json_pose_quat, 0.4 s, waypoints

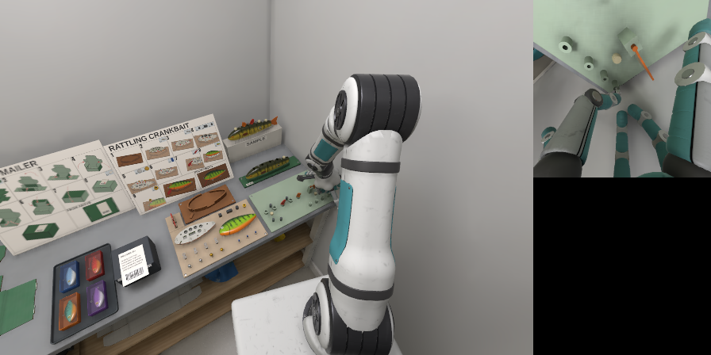R 526 -236 63, 12 -42 -90, 23 -87 44, 18, tips 0 -16 146, 113 -37 129, 10 14 146, -10 14 147, -112 -37 130. Base. Camera 18 167 814, 63 -16 -76, -25 -97 0
{"arm": {"position": [0.526, -0.236, 0.063], "rotation": [0.223, 0.966, 0.128, 0.032], "gripper": 0.018, "thumb": [0.000, -0.016, 0.146], "index": [0.113, -0.037, 0.129], "middle": [0.010, 0.014, 0.146], "ring": [-0.010, 0.014, 0.147], "little": [-0.112, -0.037, 0.130]}, "base": [0.000, 0.000, 0.000]}

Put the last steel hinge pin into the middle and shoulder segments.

{"arm": {"position": [0.527, -0.236, 0.036], "rotation": [0.222, 0.966, 0.127, 0.031], "thumb": [0.000, -0.017, 0.146], "index": [0.113, -0.036, 0.129], "little": [-0.114, -0.037, 0.128]}}
